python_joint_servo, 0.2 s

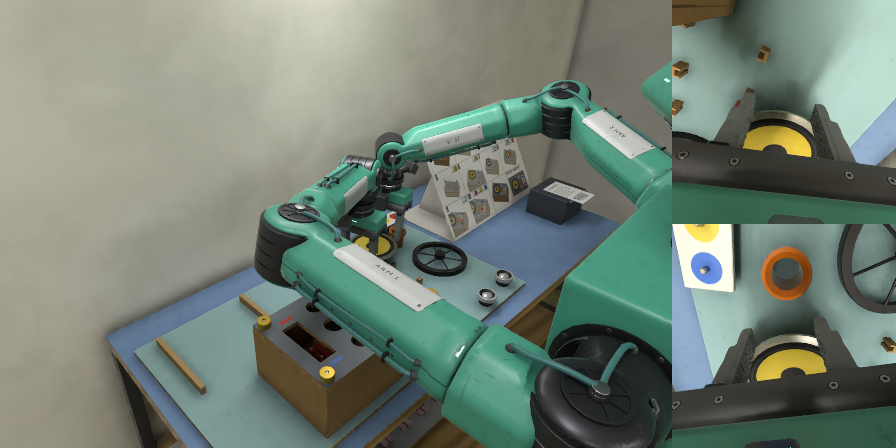R joints 105 30 -117 81 -72 72 122, 683 -189 72, -1 4 -100, -97 -23 0, 59. L joints 95 4 -102 70 99 -79 -12, 654 -69 71, 1 -3 -100, 97 24 0, 56. Torso joints 546. Base. Camera 15 618 716, 62 -59 -51, -69 -72 0
right.servo_j([1.824, 0.526, -2.044, 1.412, -1.258, 1.254, 2.122])
right.gripper.move(0.059)
left.servo_j([1.657, 0.072, -1.774, 1.214, 1.723, -1.382, -0.203])
left.gripper.move(0.056)
torso.move(0.546)
base.move(0.000, 0.000, 0.000)

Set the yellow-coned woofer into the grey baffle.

right.servo_j([1.824, 0.527, -2.034, 1.416, -1.247, 1.252, 2.114])
right.gripper.move(0.056)
left.servo_j([1.657, 0.072, -1.765, 1.214, 1.726, -1.373, -0.210])
